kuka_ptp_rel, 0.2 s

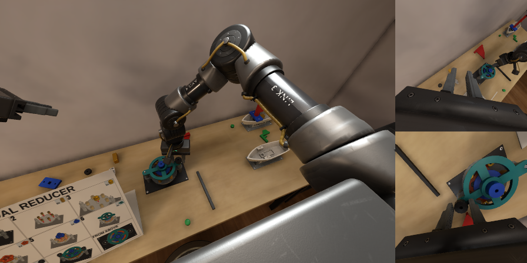R joints 100 2 -133 96 -47 6 -157, 494 -76 111, 0 0 -100, 34 94 0, 36. L joints 94 52 -68 103 -74 6 -84, 598 252 415, 41 -49 -77, -77 -64 0, 23. Torso joints 819. Base. Camera 124 -28 712, 62 -23 -75, -35 -94 0

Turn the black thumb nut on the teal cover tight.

R: PTP_REL {A1 -1.48, A2 1.22, A3 2.77, A4 -0.49, A5 -3.08, A6 -0.90, A7 15.41}
R: GRIP(0.0)
L: PTP_REL {A1 0.02, A2 -0.09, A3 -0.03, A4 -0.07, A5 -0.02, A6 -0.03, A7 0.01}
